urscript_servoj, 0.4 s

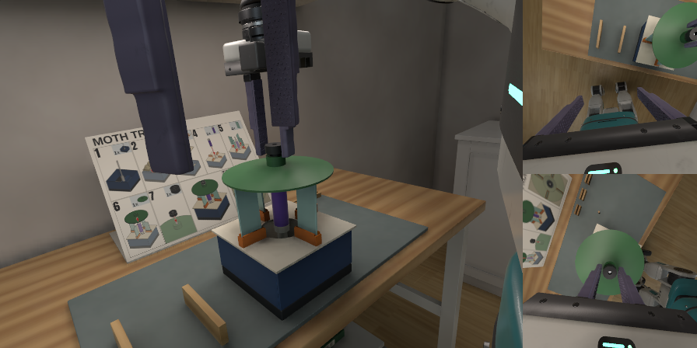R joints 134 54 -119 106 -64 92 140, 419 -278 248, 0 0 -100, -100 6 0, 39. L joints 124 8 -82 96 -55 97 -86, 303 -35 328, 0 0 -100, 0 -100 0, 128. Torso joints 338. Camera 169 149 364, 52 -80 -30, -85 -52 -10
servoj([2.3312, 0.9406, -2.0706, 1.8520, -1.1251, 1.5986, 2.4370]) # right
rq_move(178) # right
servoj([2.1605, 0.1309, -1.4266, 1.6815, -0.9598, 1.6987, -1.5044]) # left
rq_move(0) # left
set_torso([0.338])

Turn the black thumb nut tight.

servoj([2.3400, 0.9363, -2.0651, 1.8428, -1.1159, 1.6116, 2.4407]) # right
